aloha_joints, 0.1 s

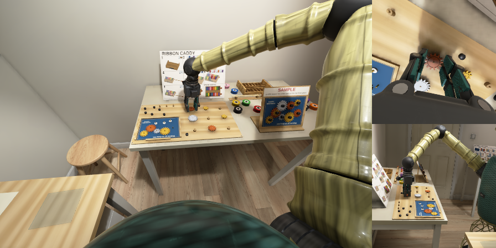R joints 131 31 41 104 -58 -62 46, 735 -162 834, 0 -1 -100, 6 -100 1, 40. Torso joints 449. Camera 130 -16 1301, 70 -13 -70, -19 -98 0
[2.289, 0.541, 0.713, 1.820, -1.020, -1.081, 0.803, 0.36, 0.449]

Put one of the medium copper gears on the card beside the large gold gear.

[2.293, 0.542, 0.715, 1.820, -1.015, -1.085, 0.801, 0.28, 0.449]
